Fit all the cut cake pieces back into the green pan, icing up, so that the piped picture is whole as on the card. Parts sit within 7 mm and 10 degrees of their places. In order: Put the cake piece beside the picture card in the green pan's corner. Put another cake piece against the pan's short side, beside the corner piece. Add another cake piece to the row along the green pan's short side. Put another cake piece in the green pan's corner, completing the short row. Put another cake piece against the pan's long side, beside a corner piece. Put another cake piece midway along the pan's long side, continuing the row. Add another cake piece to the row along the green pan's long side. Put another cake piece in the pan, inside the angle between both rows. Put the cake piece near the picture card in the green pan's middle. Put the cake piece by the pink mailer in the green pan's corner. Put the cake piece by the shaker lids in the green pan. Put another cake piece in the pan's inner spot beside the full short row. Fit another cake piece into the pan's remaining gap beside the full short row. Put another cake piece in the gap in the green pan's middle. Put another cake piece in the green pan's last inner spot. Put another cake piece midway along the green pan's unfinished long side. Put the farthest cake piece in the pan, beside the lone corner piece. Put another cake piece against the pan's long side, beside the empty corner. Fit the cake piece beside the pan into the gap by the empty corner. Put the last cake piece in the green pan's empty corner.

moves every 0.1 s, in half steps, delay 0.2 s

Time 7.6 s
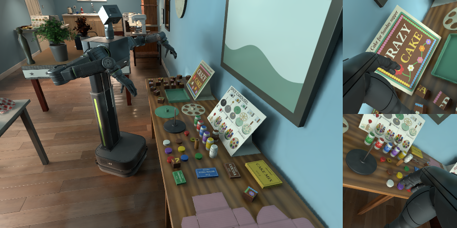C532 R436631516500600500593500464081t513490603i518589604m503590605r489590602l476588586e338604519 L507627699500600500407500536081t513511603i520411604m505410605r492466556l482467550e435604757

B499527462
B500521471
B500514480
B500508490
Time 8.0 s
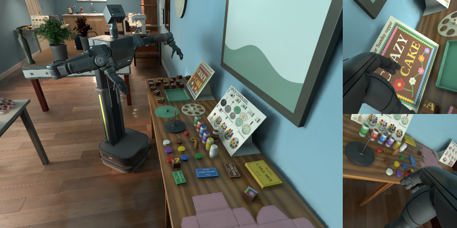C532 R424631522500600500588500452081t513490603i518589604m503590605r489590602l476588586e329604536 L519627695500600500413500548081t513511603i520411604m505410605r492466556l482467550e453604761

hold
hold
hold
hold
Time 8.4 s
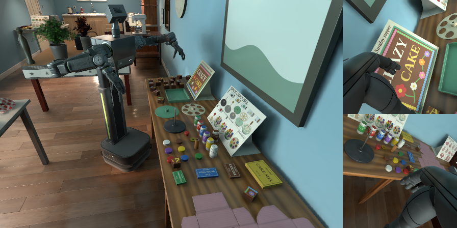C532 R422631524500600500586500450081t513490603i518589604m503590605r489590602l476588586e328604539 L522627693500600500414500551081t513511603i520411604m505410605r492466556l482467550e456604761

hold
hold
E507500
E528500
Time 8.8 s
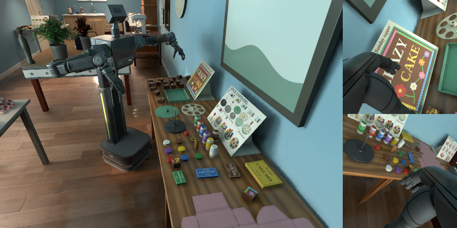C532 R422631523500600500586500450081t513490603i518589604m503590605r489590602l476588586e328604539 L521627693500600500414500551081t513511603i520411604m505410605r492466556l482467550e456604761

E559500
E593500
E620500
E637500
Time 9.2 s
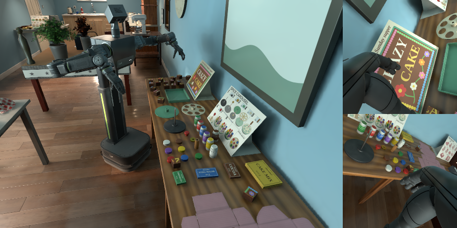C532 R422631523500600500586500450081t513490603i518589604m503590605r489590602l476588586e328604539 L521627693500600500414500551081t513511603i520411604m505410605r492466556l482467550e456604761

E642500
E634500
E613500
E582500
